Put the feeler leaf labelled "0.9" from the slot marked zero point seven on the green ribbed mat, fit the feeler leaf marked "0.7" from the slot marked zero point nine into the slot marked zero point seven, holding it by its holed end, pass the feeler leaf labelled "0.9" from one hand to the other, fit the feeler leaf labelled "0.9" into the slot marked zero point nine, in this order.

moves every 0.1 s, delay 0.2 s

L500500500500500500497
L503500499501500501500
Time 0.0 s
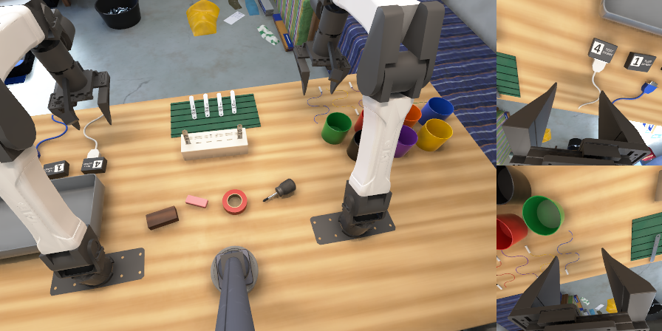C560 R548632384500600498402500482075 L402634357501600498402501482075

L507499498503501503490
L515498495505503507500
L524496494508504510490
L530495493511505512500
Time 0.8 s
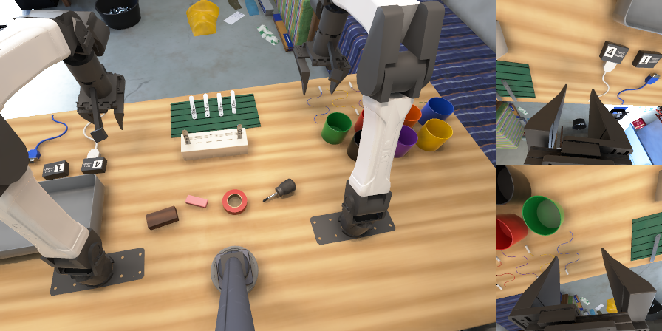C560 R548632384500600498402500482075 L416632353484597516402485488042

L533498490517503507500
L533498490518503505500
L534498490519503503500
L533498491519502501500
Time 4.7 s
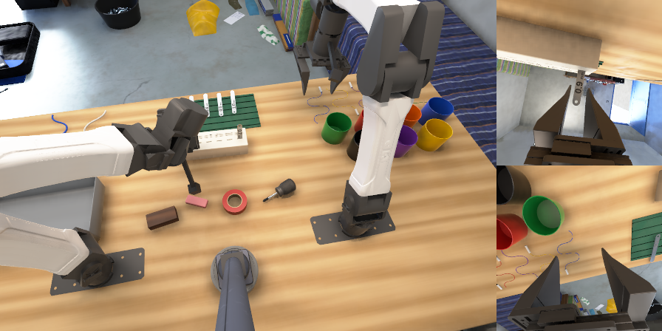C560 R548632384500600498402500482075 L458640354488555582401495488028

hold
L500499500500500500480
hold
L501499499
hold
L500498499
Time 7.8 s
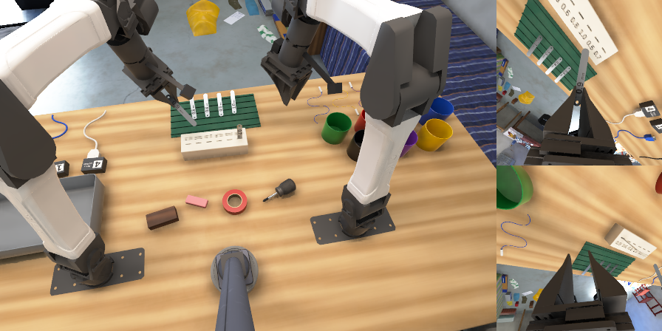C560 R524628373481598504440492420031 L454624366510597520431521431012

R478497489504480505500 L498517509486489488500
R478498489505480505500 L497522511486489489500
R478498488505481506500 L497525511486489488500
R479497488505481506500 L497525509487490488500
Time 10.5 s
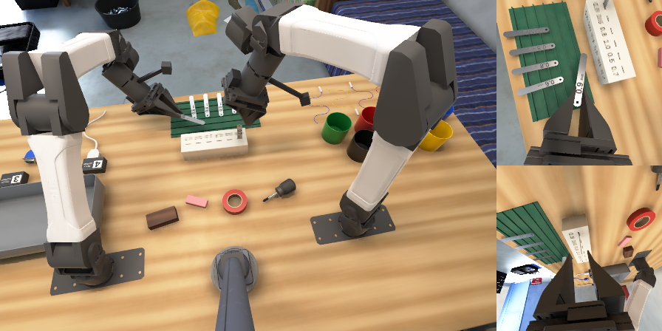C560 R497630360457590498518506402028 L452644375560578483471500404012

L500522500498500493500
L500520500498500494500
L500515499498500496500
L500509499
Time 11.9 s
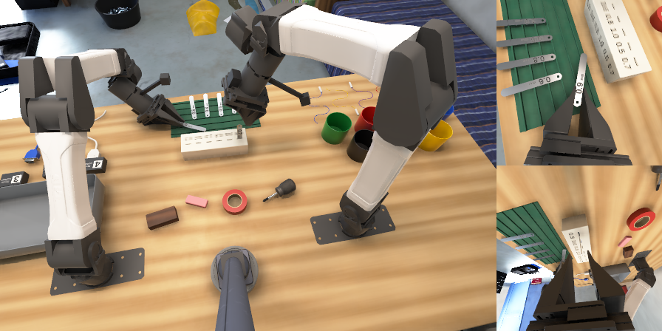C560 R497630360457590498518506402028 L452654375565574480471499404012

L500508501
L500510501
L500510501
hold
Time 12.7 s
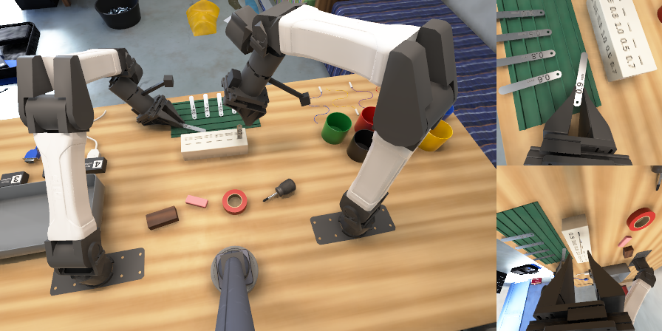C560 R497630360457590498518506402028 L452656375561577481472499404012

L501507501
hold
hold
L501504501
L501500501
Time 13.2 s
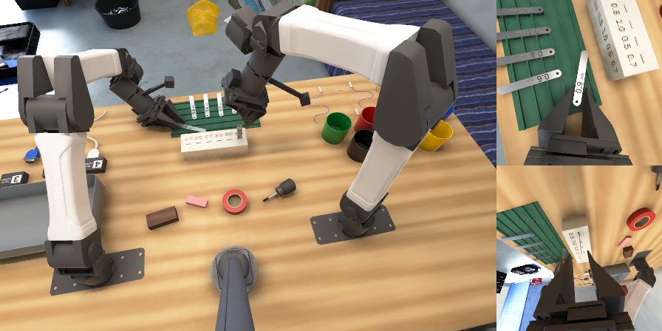C560 R497630360457590498518506402028 L451656375560578481471499404021

L499494499501500504500
L497487497502500507500
L495481492504501511500
L492479487505501514503
L491481485505500516500
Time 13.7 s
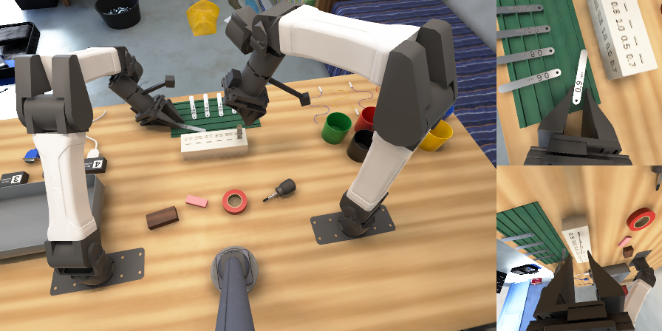C560 R497630360457590498518506402028 L451655375557580482471498404021

L490484486505500516500
L492487488504500514500
L494491491503500510500
L497494494
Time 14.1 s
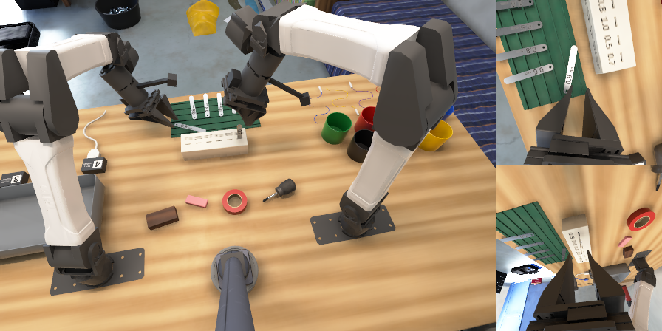C560 R497630360457590498518506402028 L448647370539591487471499404024

L499497497
hold
hold
R497504498500499500500
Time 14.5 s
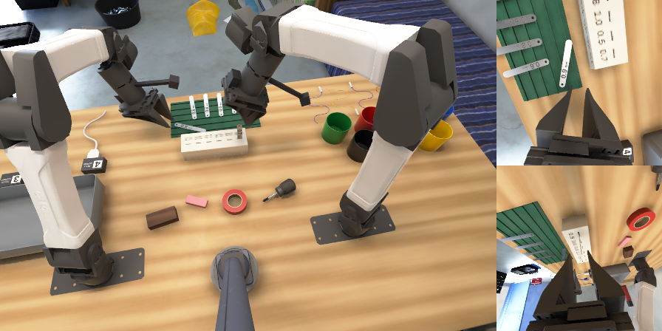C560 R497630360457590498518506402028 L446645368531594489471499404024

R495506497501499501500
R492510497
R491512497501500502497
R490512497
R492512498501500501500
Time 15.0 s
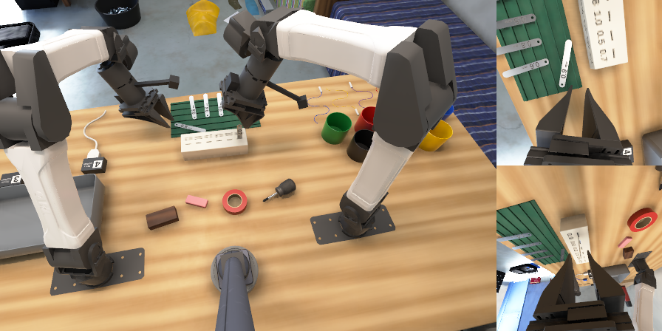C560 R495632359456590498519507402028 L446645368531594489471499404024

R493511499
R495512499500500500497
R496512499
R497509499
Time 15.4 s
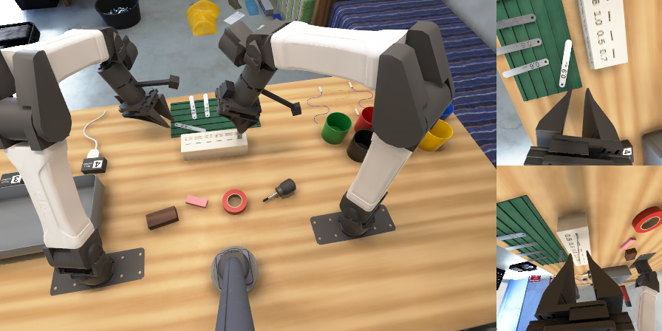C560 R492636358454589499519509402025 L446645368531594489471499404024

hold
hold
hold
R500503500
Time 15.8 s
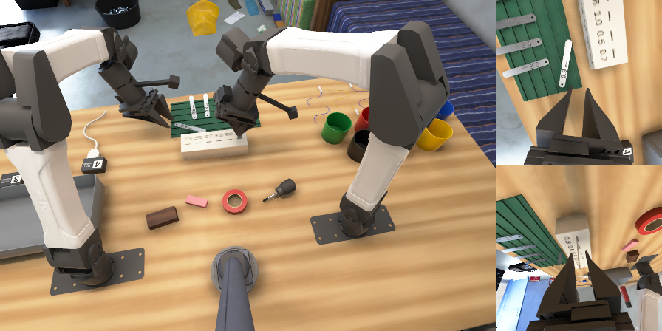C560 R490638358454589499519509402022 L446645368531594489471499404024

hold
hold
R500502500500501499478
hold
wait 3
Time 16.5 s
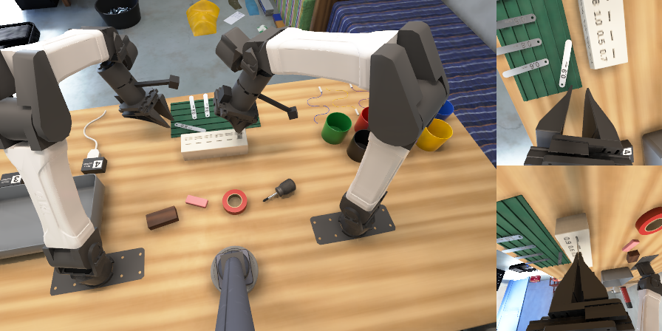C560 R490639358455589499518509402000 L446645368531594489471499404024

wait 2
R500499500
R500495499
R500489499
R501482499
R501477499
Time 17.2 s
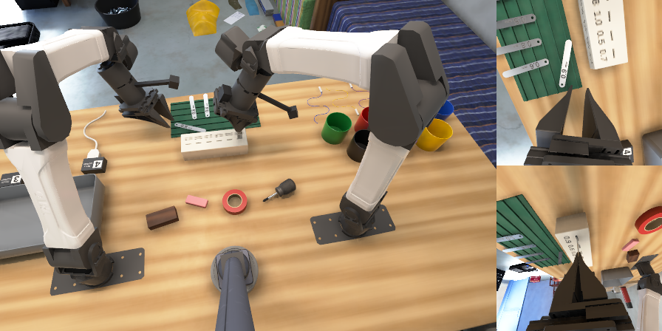C560 R490637358455589499518509402000 L446645368531594489471499404024

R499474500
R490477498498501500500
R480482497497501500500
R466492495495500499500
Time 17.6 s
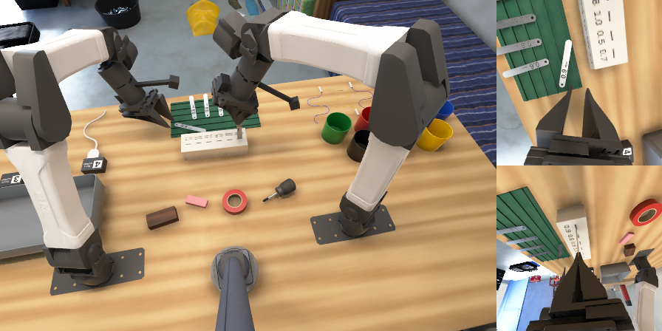C560 R490629358455589499518508402000 L446645368531594489471499404024

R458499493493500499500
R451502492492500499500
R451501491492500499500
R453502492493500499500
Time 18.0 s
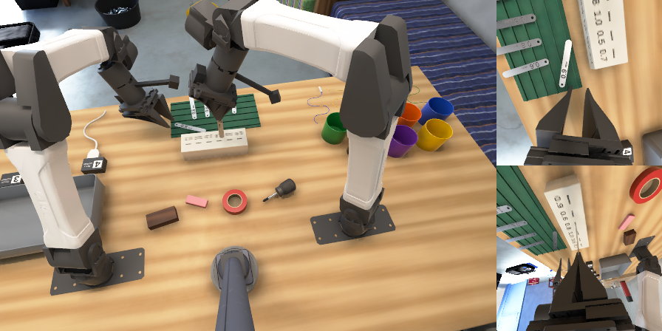C560 R476626356455589493518502402000 L446645368531594489471499404024

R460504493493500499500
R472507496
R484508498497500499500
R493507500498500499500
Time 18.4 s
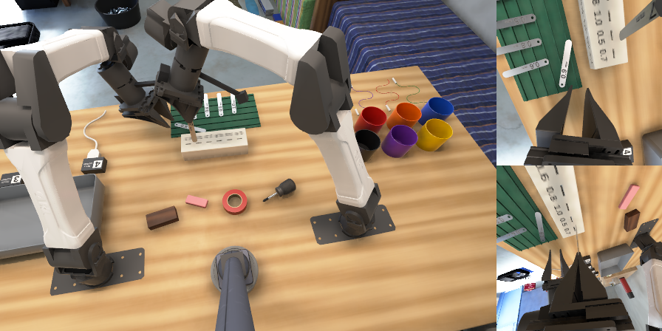C560 R459626354455588486518493402000 L446645368531594489471499404024

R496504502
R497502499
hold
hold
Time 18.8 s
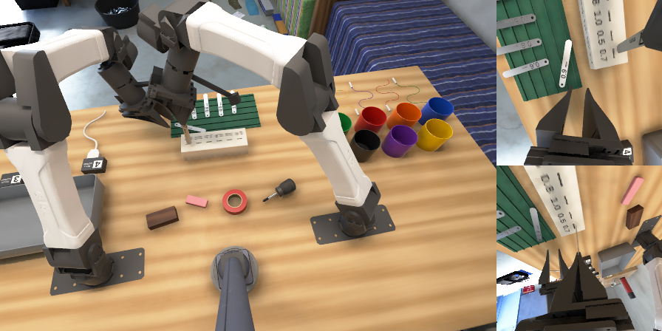C560 R456628355456589484518492402000 L446645368531594489471499404024

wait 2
R498503500499500500500
R497504500
R497506500499500501500
R498507502
R498508501
R498507502
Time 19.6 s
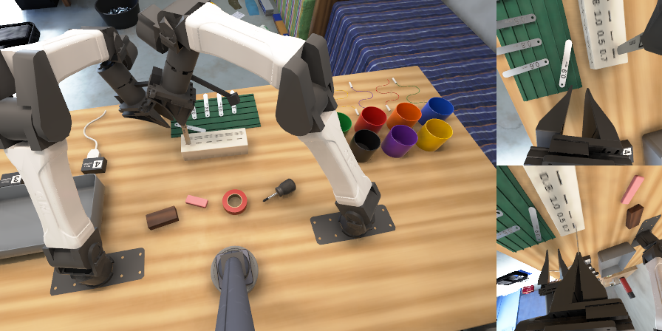C560 R456628355456588484518491402000 L446645368531594489471499404024

R498506504
R498506505
R498505507
R498505509
R498506511
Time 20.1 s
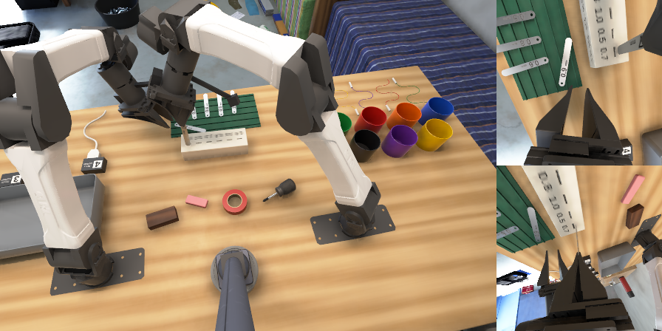C560 R456629355455588483518490402000 L445646368530595489471498404024

R497506512
R496506514
R496506515502501500500
R495506517
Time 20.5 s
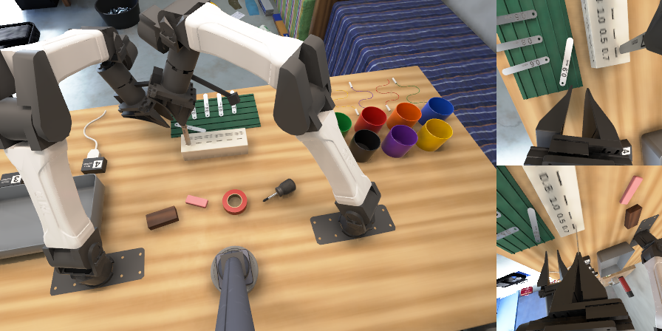C560 R456629356456588482519489402000 L445646368530595490472498404024

R494506518
R494506518504502502500
R494506517506502503500
R495506512509502503500
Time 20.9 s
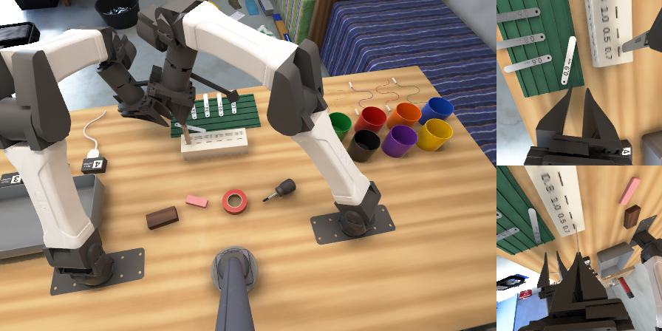C560 R456629356458589480519487403000 L445646369530595490474499403024

R496506505512502504500
R498506498512502503500
R499505494513501502500
R500504494510501501500
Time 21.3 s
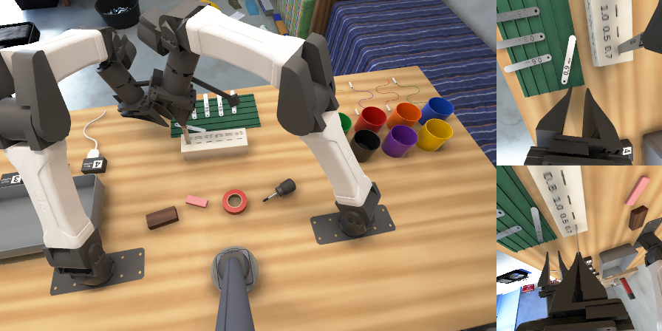C560 R455630355455588487518495402000 L445646369530595491473499404024

R501504495507501501500
R502501496
hold
R502497498501500500500
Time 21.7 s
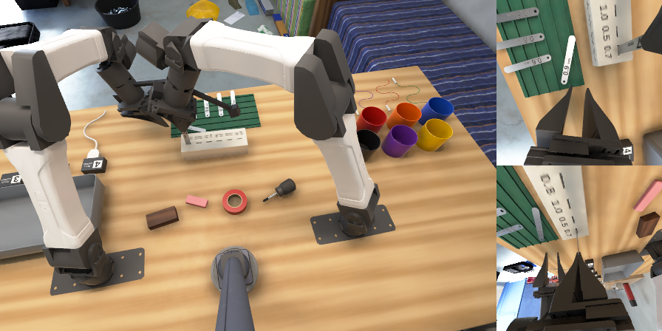C560 R455633353454589498517507402000 L445646369530595491473499404024

hold
hold
R501500499
R501502499
R500506499
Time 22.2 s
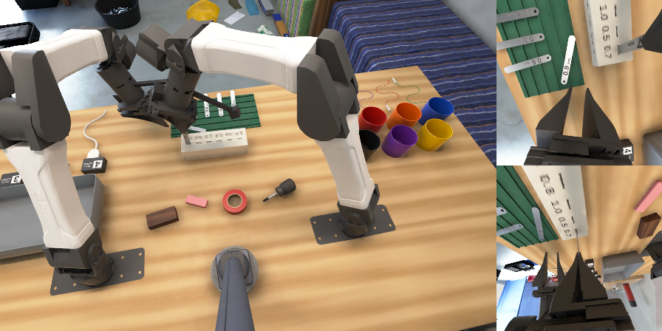C560 R455632353453588499518508402000 L445646369530595491473499404024

R500509500
R500511499
R500511498
R500510499
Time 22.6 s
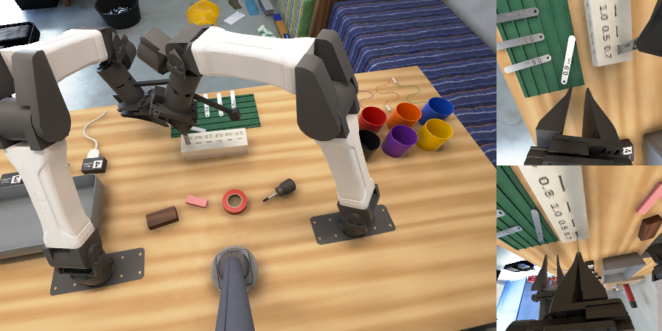C560 R455635353453588498517508402000 L445646369530595491473499404024

R500506499
R500505499
R501505499
hold
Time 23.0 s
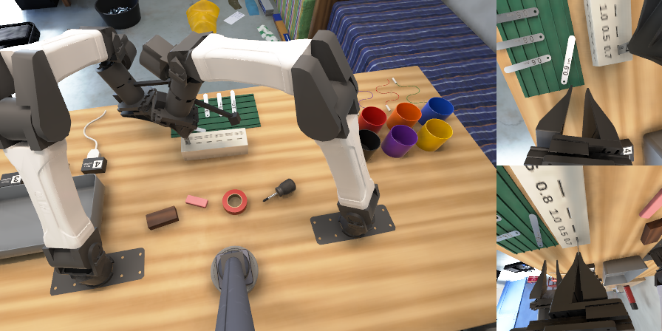C560 R455638353453588499517508402000 L445646369530595491472499404024

R500506499
hold
hold
R500505499500500499520
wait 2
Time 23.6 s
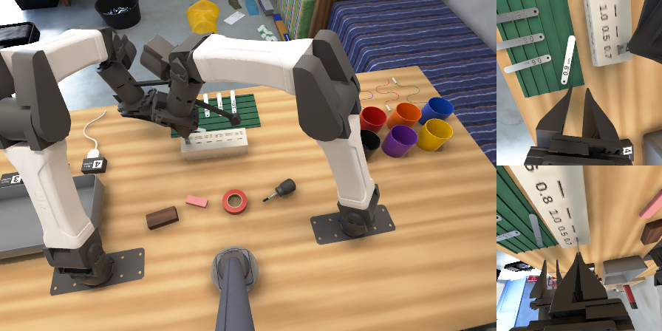C560 R455638353453588499517508402000 L445646369530595491472499404024

hold
R501503500
R503500500
R506493499
R510484500
R517474502500502500497
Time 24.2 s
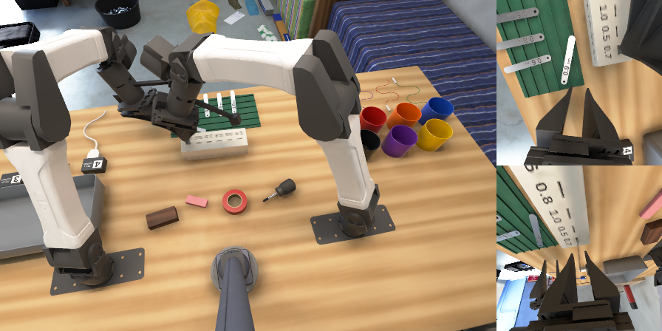C560 R455638353453588499517508402020 L445646369530595491472499404024

R526467506499505500500
R536467508498509499497
R545472509497512498500
R553476509496515497500
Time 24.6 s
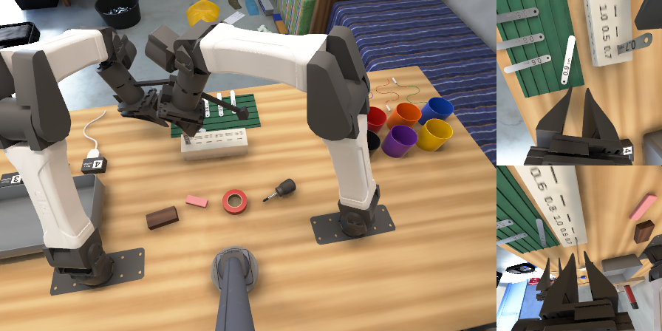C560 R462631353455589499515506401017 L445646369530595491472499404024

R559479509495516495500
R561483508495516495500
R561487508495516495500
R560489507495517495500
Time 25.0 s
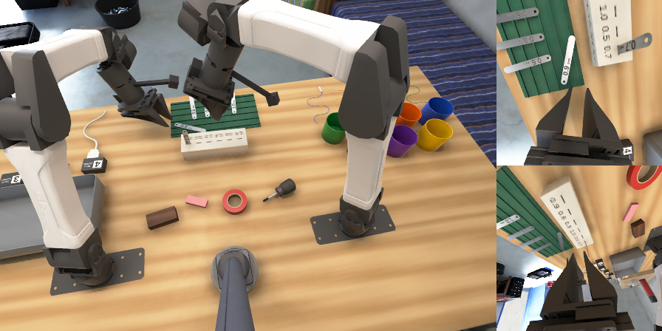C560 R481621358459591503496502400016 L445646369530595491472499404024

R557489507495517496500
R549490504495514497500
R537493503496510497500
R523496501498506498500 L508497496
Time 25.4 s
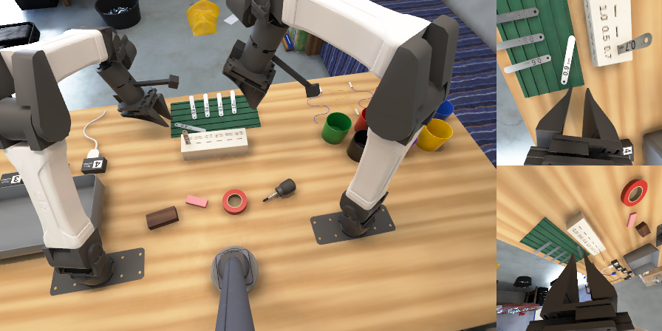C560 R504617361465594505474496404016 L445646369530595491472499404024

R511498500499503499500 L513499498
L520501500
L527506503
L533509506499500500500
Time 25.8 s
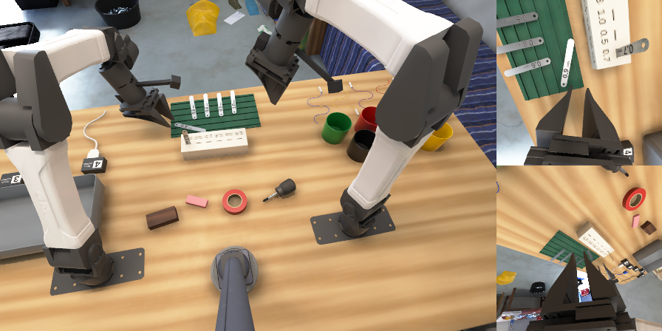C560 R514616362468595505464493407016 L447646368530595490471499404024

L536511506
L532511505
L524512504
L516512504
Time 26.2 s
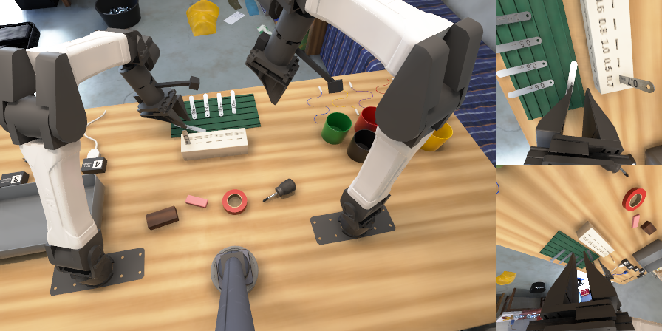C560 R514616362469595505464493407016 L459648370530595489471498404024

L509511503
L505509502
L502508501
L501507500
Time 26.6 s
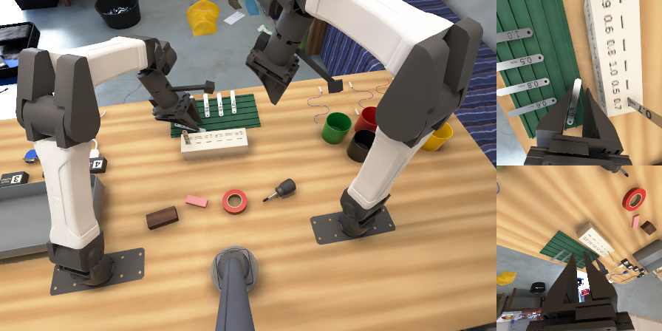C560 R514616362468595505464493407016 L465653371530595489471498404024

hold
hold
L502503498
hold
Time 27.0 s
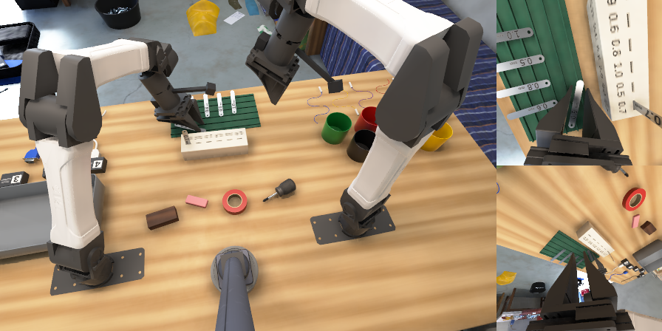C560 R514616362469595505464493407016 L465654372530595490471499404024

hold
hold
L501504499
L501506499
L503507498
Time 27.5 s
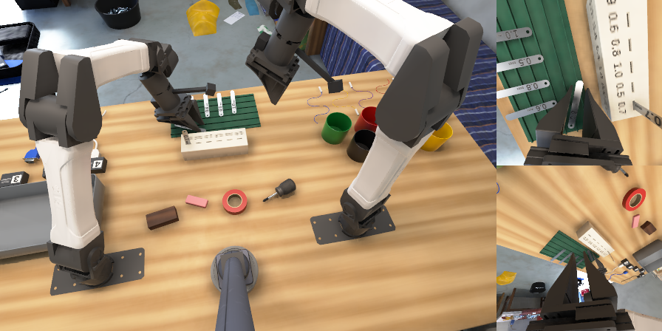C560 R514616362468595505464493407016 L465654371530595490471499404024

L502509498500501500497
L501510499
L501510499
L501508499
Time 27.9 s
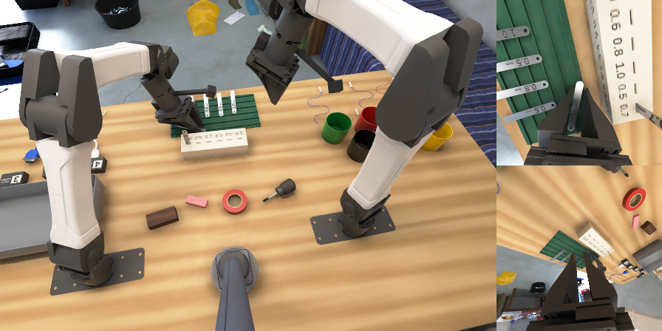C560 R514616362468595505464493407016 L465656371530595490470499404021

L500506499
hold
L502506498
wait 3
L501506499500500500487
hold
hold
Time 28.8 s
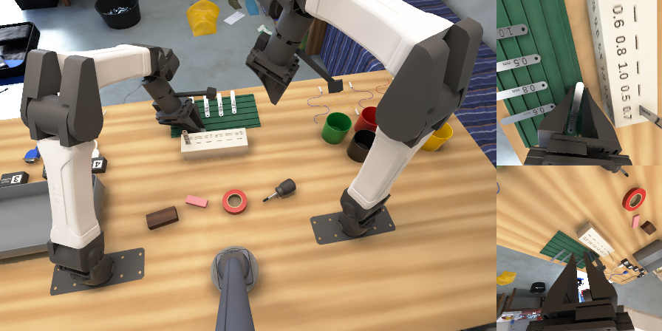C560 R514616362468595505464493407016 L465657371530595490470499404021

hold
hold
L501506500500500500490
hold
hold
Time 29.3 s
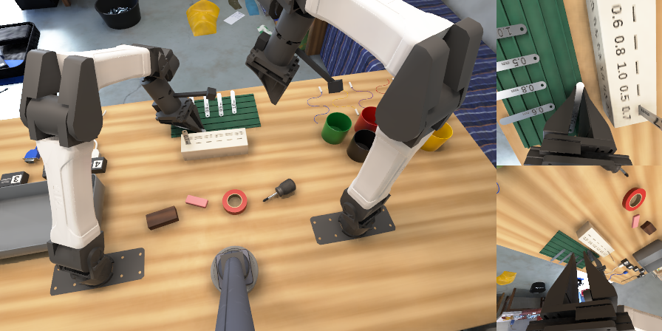C560 R514616362468595505464493407016 L465657371530595490471499404012

L501503500
L500498500
L501490500
L503483500501502500500
L502480502505505501500
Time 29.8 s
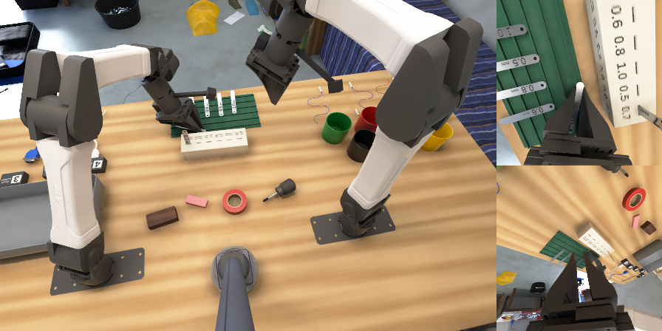C560 R514616362468595505464493407016 L465657371530595490471499404012

L504480500509509502500
L507482499512512502500
L509484498514514502500
L509487497514514503500
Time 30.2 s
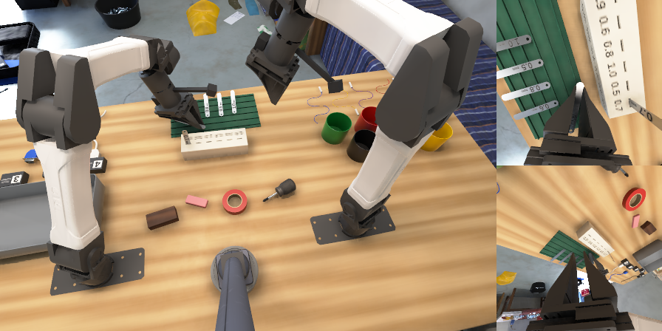C560 R514616362468595505464493407016 L466651371528596493463504407012

L508488496514515504500
L507489497514515503500
L507489497514515503500
L507488497514515503500
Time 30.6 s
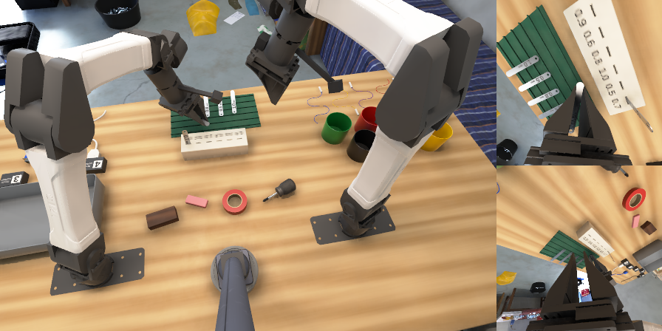C560 R514616362468595505464493407016 L470646370524597506445519418012

L508488496515514504500
L508489496515514504500
L508490496515514504500
L507491497515514504500
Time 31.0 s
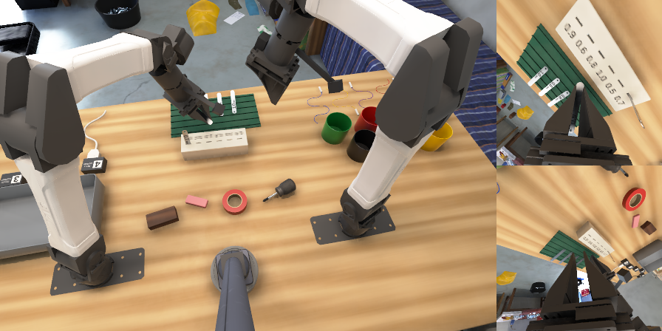C560 R514616362468595505464493407016 L473643368522595520430530435012

L507491496515513505500
L507491497515513505500
L508491497515513504500
L508491497515513504500
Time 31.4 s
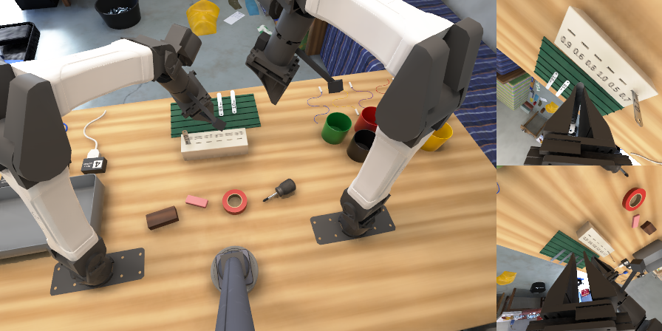C560 R514616362468595505464493407016 L475640367521592534417536456012

L508491497515513505500
L508492497515513505500
L509493496516512505500
L509494495516512505500
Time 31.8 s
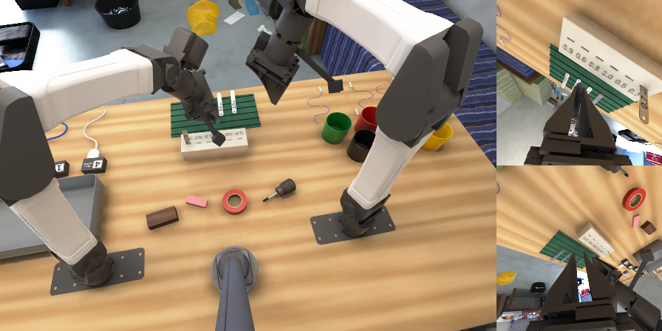C560 R514616362468595505464493407016 L479637366523585547409537479012

L510494496517511506500
L510495497517511506500
L510495496517511505500
R499497498 L509494496517511505500
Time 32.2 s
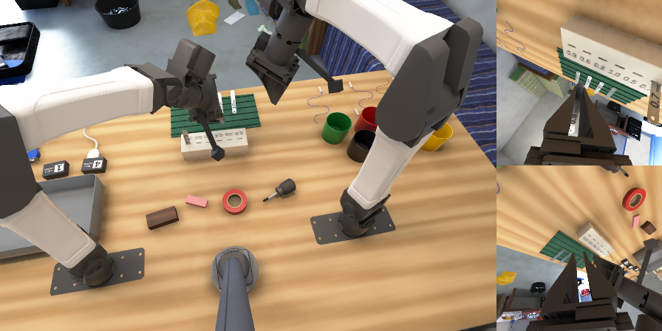C560 R514616362468595505464493407016 L482635364526575561405532501012

R495496498 L510494496517510505500
R489494497 L510496496517509506500
R483493496500500501500 L510498496518508506500
R480494495 L510499495518508506500
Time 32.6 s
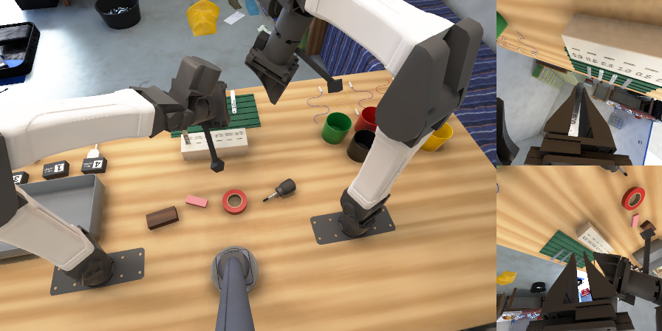C560 R513615362468595505464493407016 L486634362531563572405522521012

R478494495 L511498494518508505500
R478493495 L511498494518507505500
R478493495 L510498495518506504500
R480494496500501500500 L508498496514505503500
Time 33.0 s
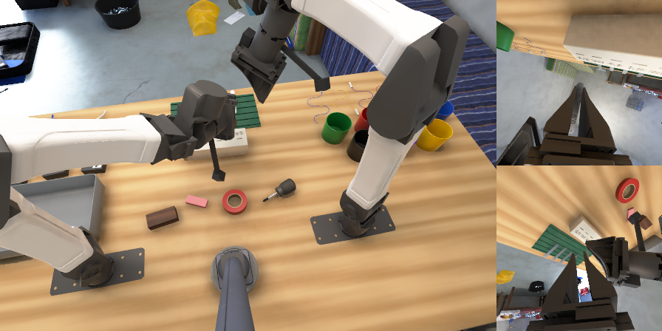C560 R505612360467594505465493407016 L490635360535547581407508535012

R482495497 L506499497510504503500
R486496498
R490497498 L501502498
hold
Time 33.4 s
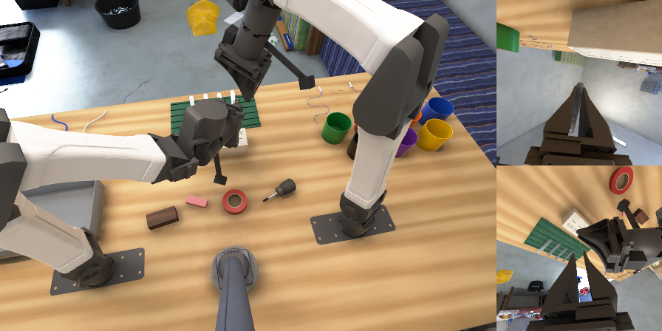C560 R498610359467594505464493407016 L493634359538535586409498541012

hold
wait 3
R499502500500501499500
R498504501500502499500
R497508502499503500500
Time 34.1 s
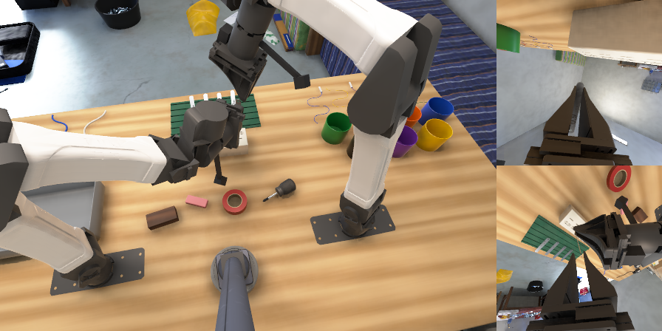C560 R496609358467594505464493407016 L494633359539534586409497542012

R496512503499504500500
R495514502499503499500
R495515503
R494515502
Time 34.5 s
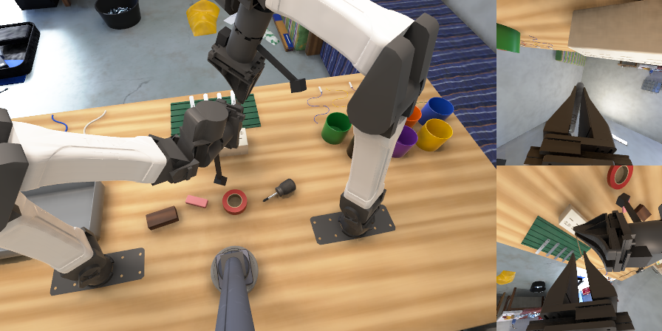C560 R494611359467594506461492408016 L494633359539534586409497542012

R494515501
R494515500
R495515500
R496513501
